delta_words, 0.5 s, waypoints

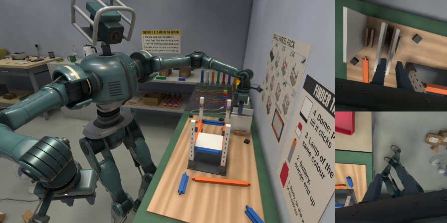R -229 407 325, -8 94 34, -99 -5 -10, 41. L 399 489 961, 0 100 0, -29 0 -96, 21. Base. Camera 645, -1 45 89, 100 3 0

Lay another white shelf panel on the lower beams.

R right 0 L down 39 away 1 B500500500
